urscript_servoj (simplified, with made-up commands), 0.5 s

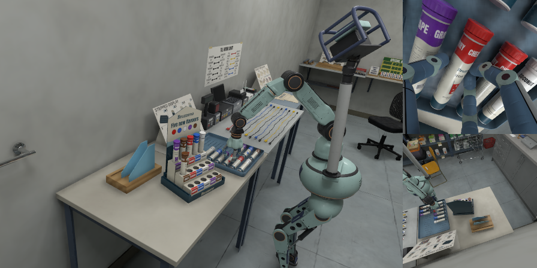R joints -32 37 97 -8 41 -142, 425 277 28, -1 -2 -100, -100 1 1, 22, tips 0 -40 147, 7 4 147, -8 4 147. Torso joints 278. Base. Camera -80 1707 853, 41 -81 -41, -86 -49 11
servoj([-0.5647, 0.6383, 1.6977, -0.1327, 0.7158, -2.4701])
rq_move(216)
set_thumb([0.000, -0.040, 0.147])
set_index([0.007, 0.004, 0.147])
set_middle([-0.008, 0.004, 0.147])
set_torso([0.278])
set_base([0.000, 0.000, 0.0000])

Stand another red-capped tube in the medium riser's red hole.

servoj([-0.5670, 0.6466, 1.6936, -0.1466, 0.7124, -2.4569])
rq_move(218)
set_index([0.006, 0.004, 0.146])
set_middle([-0.007, 0.004, 0.147])
